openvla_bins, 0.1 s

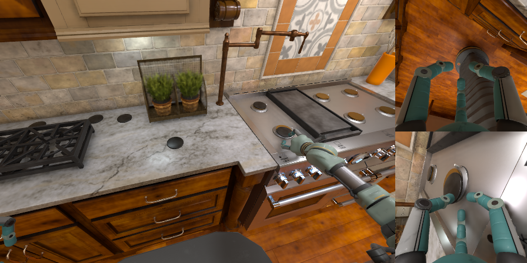R 461 41 822, 7 -20 98, -4 98 20, 32, tips 0 -23 147, 21 8 147, -22 13 148. L -437 268 355, 0 74 67, 27 -64 72, 35, tips 0 26 147, 22 -13 146, -22 -13 146. Base. Head -14 41. Camera 586, 0 -75 -66

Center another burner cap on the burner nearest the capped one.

129 124 132 128 128 128 56 128 128 128 128 129 128 128 128 128 128 128 128 128 128 128 63 128 128 128 128 128 128 128 128 128 128 128 128 128 128
